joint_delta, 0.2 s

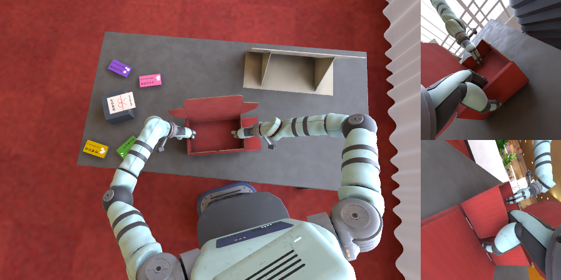R joints 59 48 -101 91 3 -3 41, 425 -112 795, 32 9 -94, 10 99 13, 16, tips 9 26 103, 18 55 105, 3 55 105. L joints 47 36 -58 69 116 -71 -54, 460 119 828, 0 0 -100, 14 99 0, 16, tips 13 -26 104, 18 -54 106, 3 -55 106. Torso joints 333. Base. Camera 199 66 1886, 21 -4 -98, -27 -96 -2

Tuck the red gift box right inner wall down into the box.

R509492485486506505505534t507468501i500505500m500504500 L502498500493502497498497t500499500i500503499m500504498 B500500500
